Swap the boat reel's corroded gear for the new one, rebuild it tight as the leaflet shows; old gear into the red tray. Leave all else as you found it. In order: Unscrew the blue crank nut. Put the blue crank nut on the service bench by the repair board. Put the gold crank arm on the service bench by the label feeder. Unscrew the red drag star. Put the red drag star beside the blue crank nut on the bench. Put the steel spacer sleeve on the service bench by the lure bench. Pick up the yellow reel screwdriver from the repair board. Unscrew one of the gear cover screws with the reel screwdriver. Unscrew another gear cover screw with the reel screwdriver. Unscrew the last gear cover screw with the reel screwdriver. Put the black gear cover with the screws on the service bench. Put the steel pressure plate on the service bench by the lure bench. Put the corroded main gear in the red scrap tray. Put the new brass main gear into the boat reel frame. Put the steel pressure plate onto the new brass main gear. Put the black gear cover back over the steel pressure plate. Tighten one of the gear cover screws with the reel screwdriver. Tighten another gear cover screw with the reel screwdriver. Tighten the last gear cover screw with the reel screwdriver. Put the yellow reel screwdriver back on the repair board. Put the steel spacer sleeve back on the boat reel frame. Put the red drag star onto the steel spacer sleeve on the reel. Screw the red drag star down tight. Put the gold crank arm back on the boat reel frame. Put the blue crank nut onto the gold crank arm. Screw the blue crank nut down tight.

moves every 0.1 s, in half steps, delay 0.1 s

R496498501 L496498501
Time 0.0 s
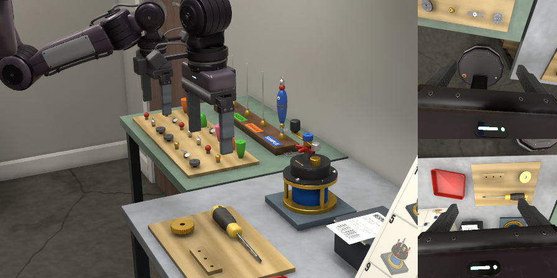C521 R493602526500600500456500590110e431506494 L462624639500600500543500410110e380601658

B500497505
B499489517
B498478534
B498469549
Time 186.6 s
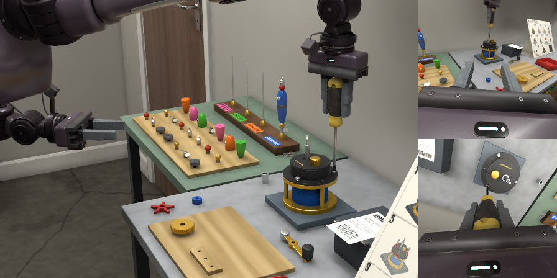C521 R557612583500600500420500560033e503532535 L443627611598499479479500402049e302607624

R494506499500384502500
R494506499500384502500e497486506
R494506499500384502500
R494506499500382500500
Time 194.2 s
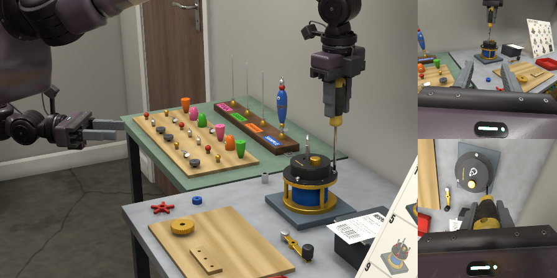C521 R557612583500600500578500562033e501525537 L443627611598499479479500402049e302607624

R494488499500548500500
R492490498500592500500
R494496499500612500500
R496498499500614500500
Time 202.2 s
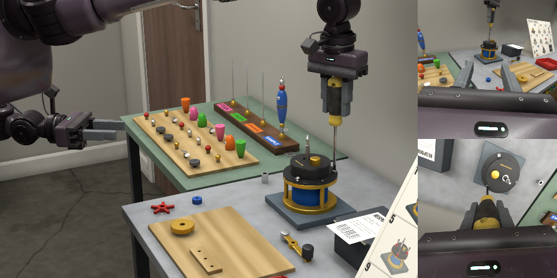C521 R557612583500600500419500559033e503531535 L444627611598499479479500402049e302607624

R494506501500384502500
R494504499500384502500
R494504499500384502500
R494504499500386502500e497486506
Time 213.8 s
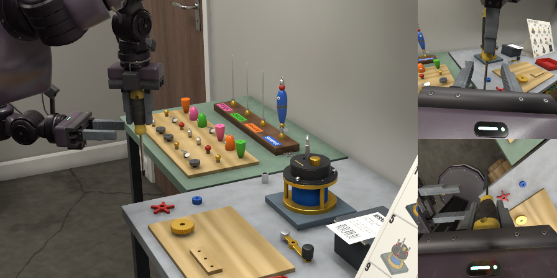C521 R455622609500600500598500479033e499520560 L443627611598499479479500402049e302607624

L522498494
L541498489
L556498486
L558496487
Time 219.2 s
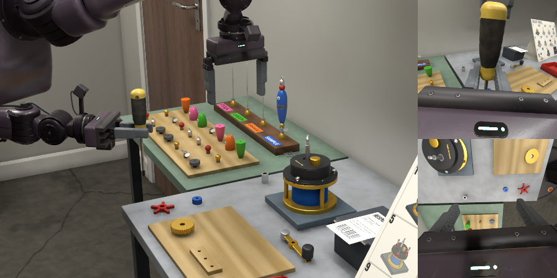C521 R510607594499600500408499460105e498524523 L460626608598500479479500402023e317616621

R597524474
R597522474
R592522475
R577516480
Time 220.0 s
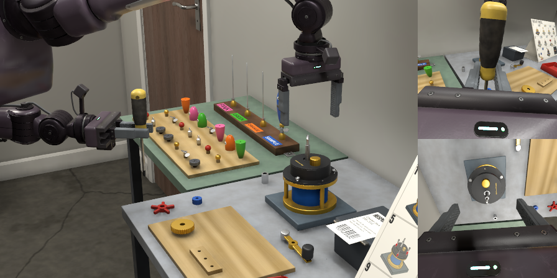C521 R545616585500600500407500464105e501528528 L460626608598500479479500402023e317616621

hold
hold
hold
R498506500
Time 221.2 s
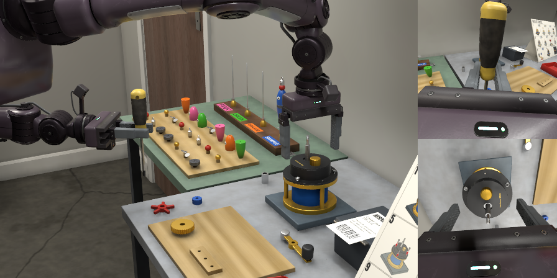C521 R545637585500600500407500463105e503539530 L460626608598500479479500402023e317616621

R496538499
R498524502
R496512499
hold
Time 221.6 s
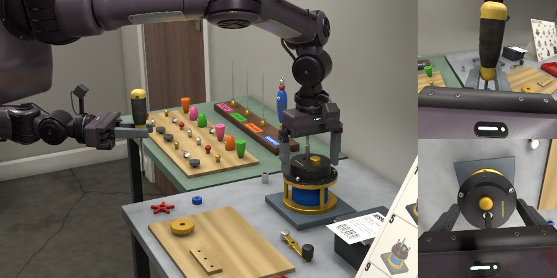C521 R545643585500600500407500463105e504542532 L460626608598500479479500402023e317616621

hold
hold
R498498502500500500460
R498498502500500500460
R498498500500500500460 L498498500
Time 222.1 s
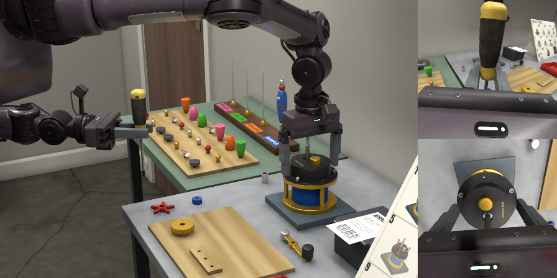C521 R545643585500600500407500463105e504542532 L460626608598500479479500402023e317616621

hold
R496496499500500498460
R496496499500500498460
R496498499500500500490
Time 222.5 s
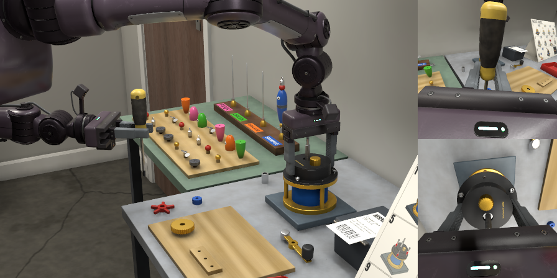C521 R545643585500600500407500463083e504542531 L460626608598500479479500402023e317616621

R498498500500500500490
R498498500500500500490
hold
hold
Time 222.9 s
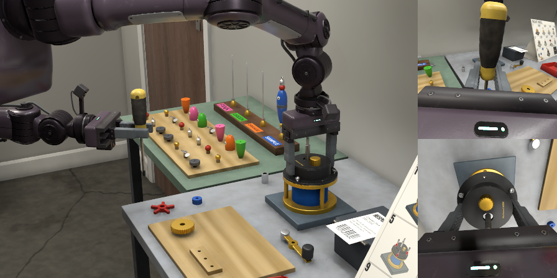C521 R545643585500600500407500463083e504542532 L460626608598500479479500402023e317616621

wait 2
R496494499
R496490499
R496486501
R498484502
R498488500
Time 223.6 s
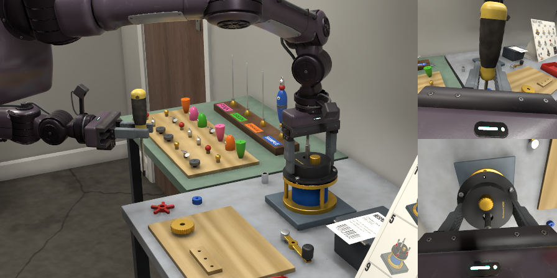C521 R545642585500600500407500463083e503541531 L460626608598500479479500402023e317616621

hold
R496496499
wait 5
R496496499
hold
hold
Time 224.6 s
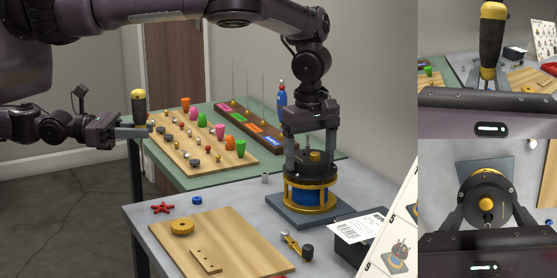C521 R545640585500600500407500463083e503541531 L460626608598500479479500402023e317616621

hold
R498480500
R498462500
R496444499
R496436499
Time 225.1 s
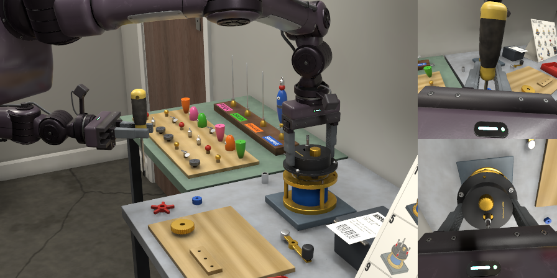C521 R545637585500600500407500463083e503540530 L460626608598500479479500402023e317616621

R496448499
R498464500
R498460500
R495448503
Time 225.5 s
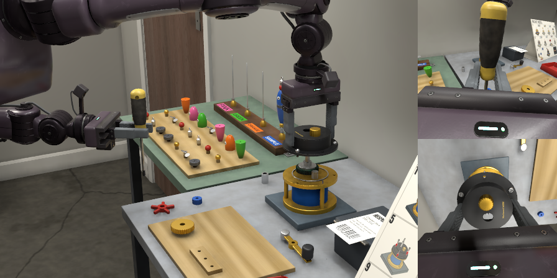C521 R545625585500600500407500463083e502536527 L460626608598500479479500402023e317616621

R480450508e496480499
R462462517
R439478531
R423494542e500488508
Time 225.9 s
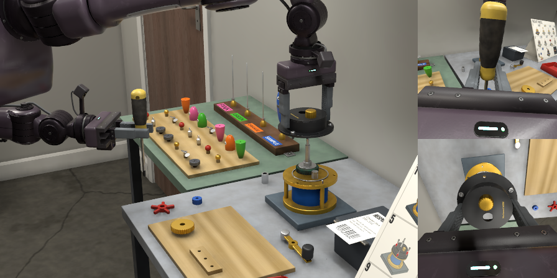C521 R539616588500600500407500464083e501533526 L460626608598500479479500402023e317616621

R414504545e501482516
R414508545e502488521
R421524538
R432542534
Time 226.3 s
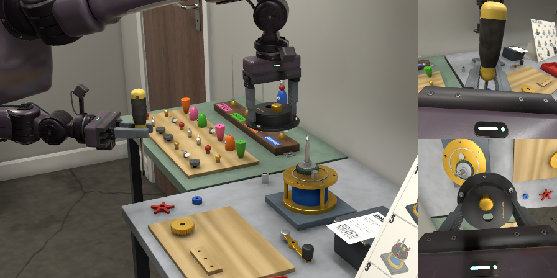C521 R522618597500600500407500463083e502531530 L460626608598500479479500402023e317616621

R446564526
R457580520
R462588517500500500500
R464588518
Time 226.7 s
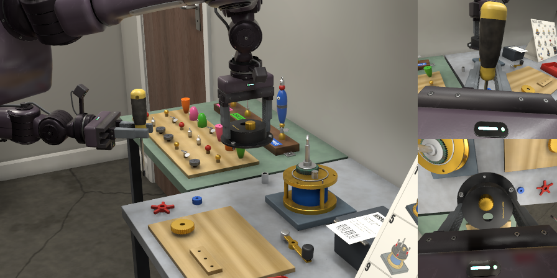C521 R512631602500600500407500463083e503535535 L460626608598500479479500402023e317616621

R471586515
R478584510
R487576506
R493564503
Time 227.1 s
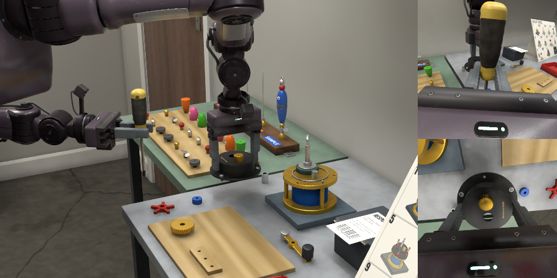C521 R506653606500600499407499463083e505545544 L460626608598500479479500402023e317616621

R498546500
R498530498
R496516499
R496508499500500500521
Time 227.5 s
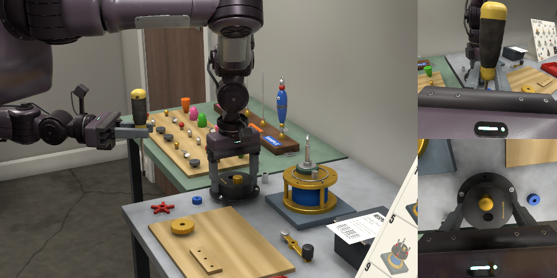C521 R506662606500600500407500464083e505549546 L460626608598500479479500402023e317616621

R498502500
hold
R498498500
hold
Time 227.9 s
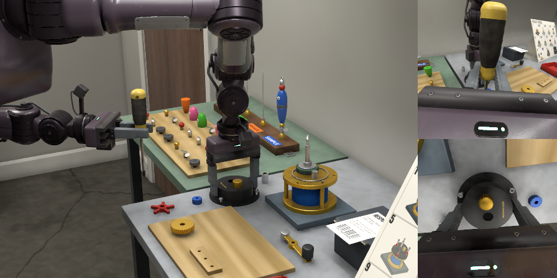C521 R505664606500600500407499463094e505549547 L460626608598500479479500402023e317616621

hold
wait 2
R498486500
R498470500
R496454499
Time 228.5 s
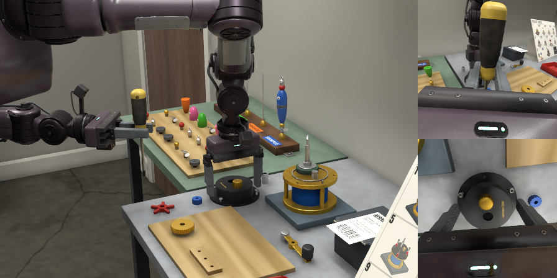C521 R506662606500600500407500464104e505548546 L460626608598500479479500402023e317616621

R496448501
R498458500
R498468498
R505454497
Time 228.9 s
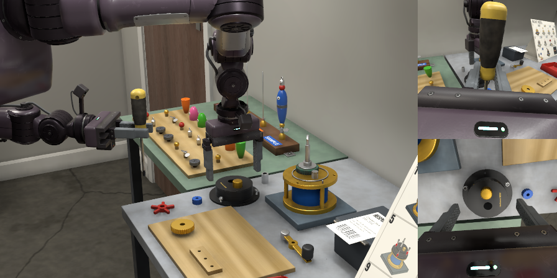C521 R505654606500600500407500464104e505545543 L460626608598500479479500402023e317616621

R513434494500500500460
R520418490500500500460
R526414483498500500460e495466475
R532414484e494466477
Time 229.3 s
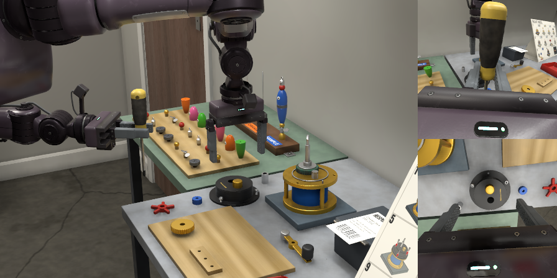C521 R509638604500600500407500464096e504539536 L460626608598500479479500402023e317616621

R536418482500500500460e492472476
R550432475500500500460
R561450469498500500473
R572466465
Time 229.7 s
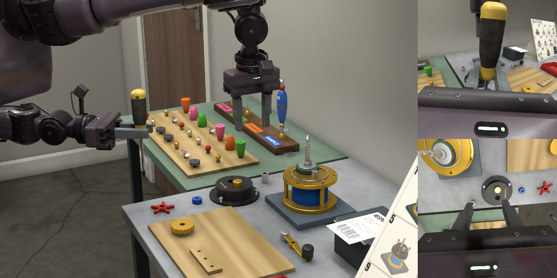C521 R519622599500600500407500463038e502534530 L460626608598500479479500402023e317616621

R579476460
R579480460
R572482465500500498500
R552486473e499492504
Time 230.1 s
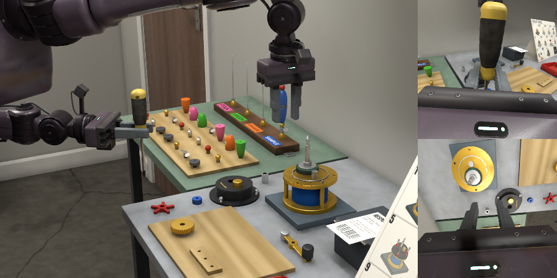C521 R537617591499600500407499463033e502534528 L460626608598500479479500402023e317616621

R532490482
R514492492
hold
hold
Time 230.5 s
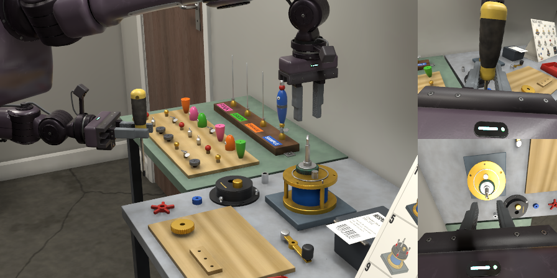C521 R543615588500600500407500463033e502533529 L460626608598500479479500402023e317616621

hold
R496510499
R496524497
R496542497
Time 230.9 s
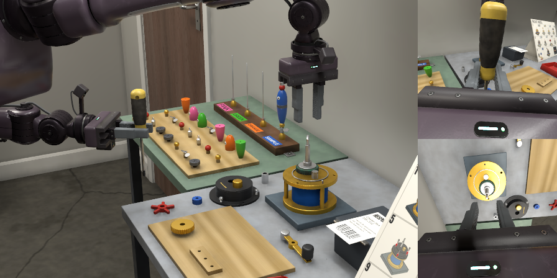C521 R543618587500600500407500463033e502534529 L460626608598500479479500402023e317616621

R498558500
R498568502
R498570502
R496562499
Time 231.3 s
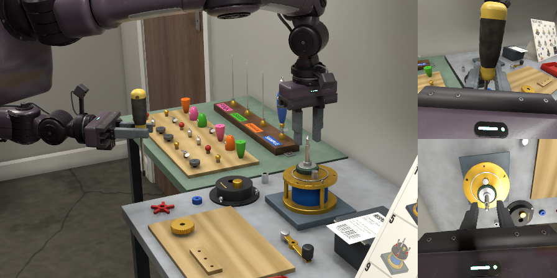C521 R543631588500600499407500463033e503537530 L460626608598500479479500402023e317616621

R496550499e504512513
R496532499
R498514502
R498504500
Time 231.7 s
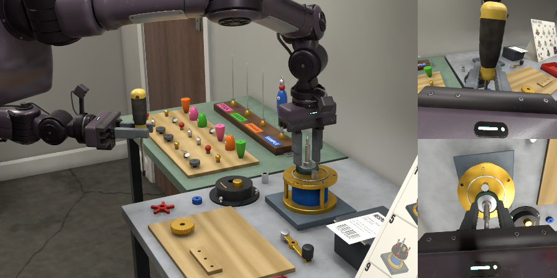C521 R543641588500600500407500463033e504541533 L460626608598500479479500402023e317616621

hold
hold
R496498499500500500467
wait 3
R498496500
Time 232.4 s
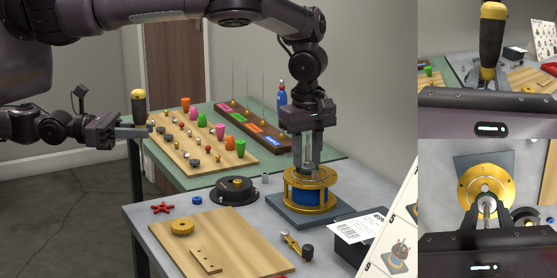C521 R543641587500600500407500463033e504541533 L460626608598500479479500402023e317616621

hold
hold
hold
hold
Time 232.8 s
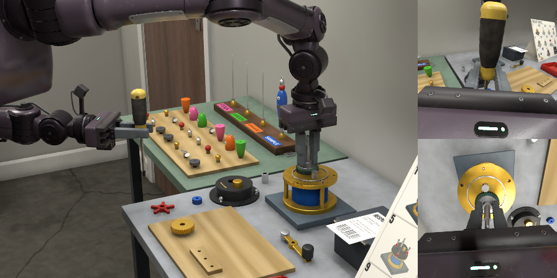C521 R544641587500600500407500463017e504541533 L460626608598500479479500402023e317616621

hold
R496482499
R496464499
R496448499
R496438499
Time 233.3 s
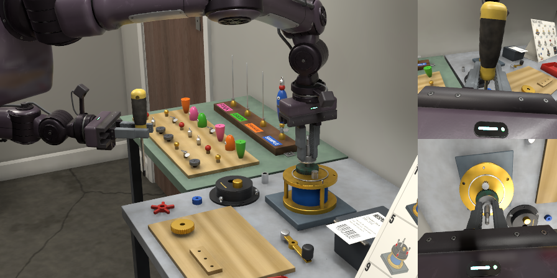C521 R544635587500600500407500463017e503539531 L460626608598500479479500402023e317616621

R496432499
R496434499
R496450499
R497468504
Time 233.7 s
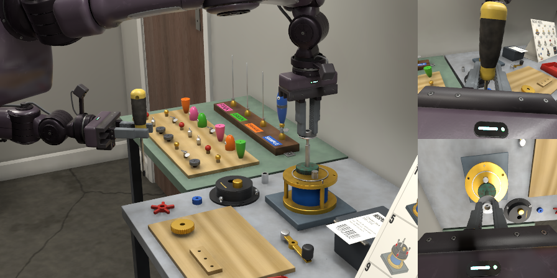C521 R543622587500600500407500464017e502536529 L460626608598500479479500402023e317616621

R497474514
R493476527
R488490551e504486542
R484510572e508492567
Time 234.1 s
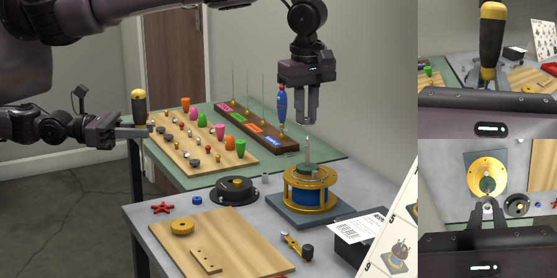C521 R542618594500600500407500464017e503533534 L460626607598500479479500402023e317616621

R483530578e506502573
R483544576
R485558566
R486568561
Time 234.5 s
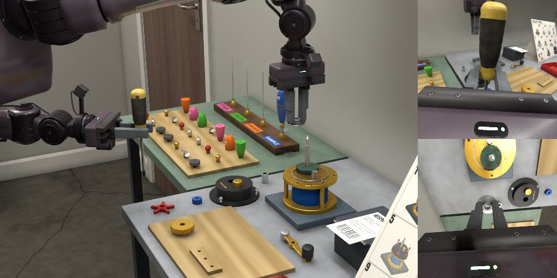C521 R540626609500600499407499463017e504534546 L460626608598500479479500402023e317616621

R487574557
R487574555
R488576551
R490578543
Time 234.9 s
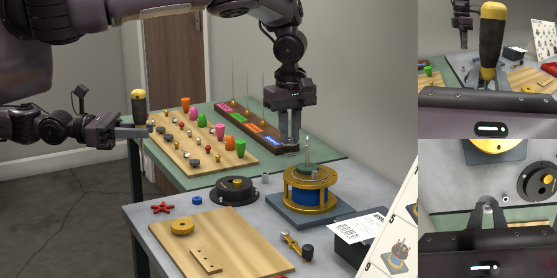C521 R538645622499600499407499463017e503545564 L460626608598500479479500402023e317616621

R493578527
R493576513
R495562503
R498546500
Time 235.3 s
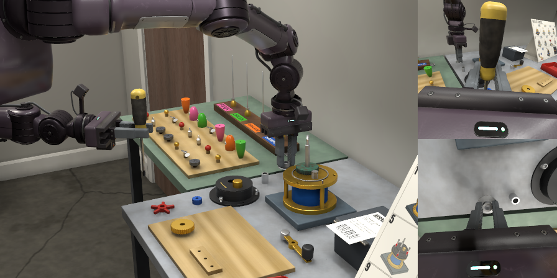C521 R537661626500600499407499463017e499556572 L460626608598500479479500402023e317616621

R498526500
R496512499500500498516
hold
hold
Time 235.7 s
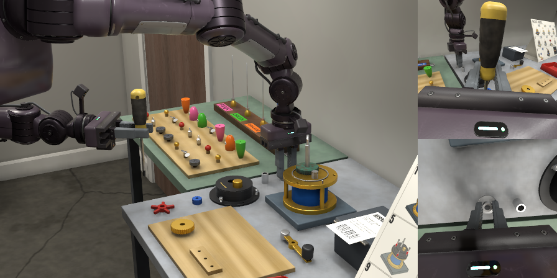C521 R537666626500600500407500463017e498559574 L460626608598500479479500402023e317616621

hold
hold
hold
hold
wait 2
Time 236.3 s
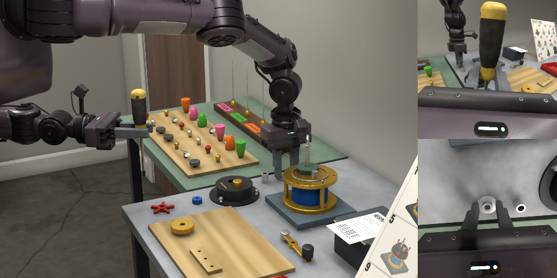C521 R537666626500600500407500463033e498559574 L460626608598500479479500402023e317616621

hold
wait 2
R498486500
R496476499
R496472499e502478498
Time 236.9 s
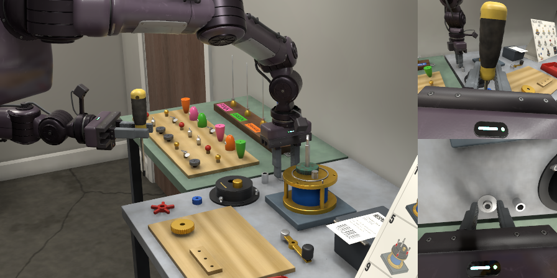C521 R537663627500600500407500463033e499557573 L460626608598500479479500402023e317616621

R496470497
R498448498
R499426494500500500528
R499410484
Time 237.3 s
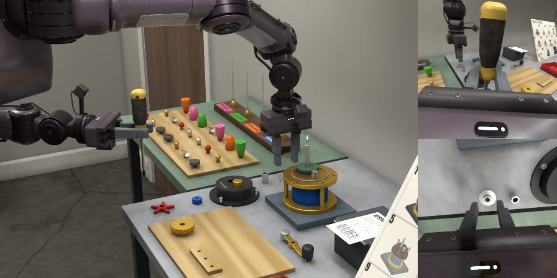C521 R537653626501600500407500463033e501550569 L460626608598500479479500402023e317616621

R501406472
R503406462
R505408454
R506416446
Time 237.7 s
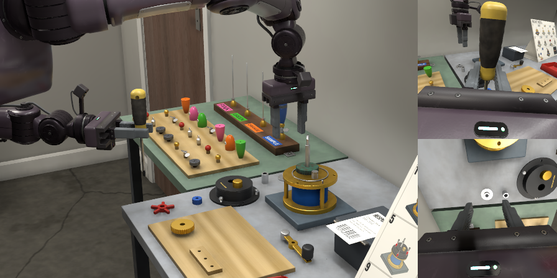C521 R538632618501600500407501463061e504539557 L460626608598500479479500402023e317616621

R507426440e500460445
R510442429
R510458414
R511470409
